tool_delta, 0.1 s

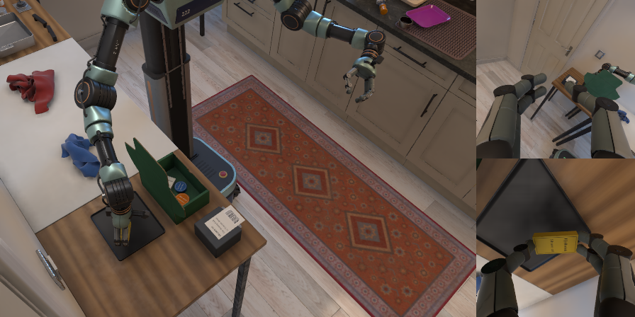R -304 1211 610, -10 99 0, 4 0 -100, 63, tips 0 -40 146, 12 40 146, -12 40 147. L 446 936 999, -40 22 -89, -86 -42 28, 28, tips 0 23 145, 12 -22 147, -12 -22 147. Base. Camera 1281, 4 80 60, 100 -5 0

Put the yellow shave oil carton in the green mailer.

R529531464501503500485t500509499i500493499m500492499 L500498500500500500501t500500501i500500500m500500500 B500500500
